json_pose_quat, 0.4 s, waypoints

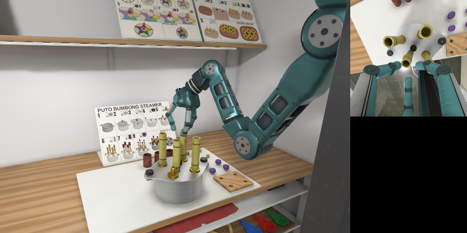R 400 291 281, 3 15 -99, -33 -93 -15, 38, tips 0 -27 151, 23 13 151, -24 14 151. Base. Camera -419 351 573, 96 -4 -28, -4 -100 2
{"arm": {"position": [0.400, 0.291, 0.281], "rotation": [0.075, -0.983, 0.166, -0.001], "gripper": 0.038, "thumb": [0.000, -0.027, 0.151], "index": [0.023, 0.013, 0.151], "middle": [-0.024, 0.014, 0.151]}, "base": [0.000, 0.000, 0.000]}

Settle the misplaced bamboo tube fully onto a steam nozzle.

{"arm": {"position": [0.398, 0.305, 0.266], "rotation": [0.002, -0.980, 0.201, 0.000], "gripper": 0.043, "thumb": [0.000, -0.030, 0.153], "index": [0.026, 0.015, 0.153], "middle": [-0.026, 0.015, 0.153]}}
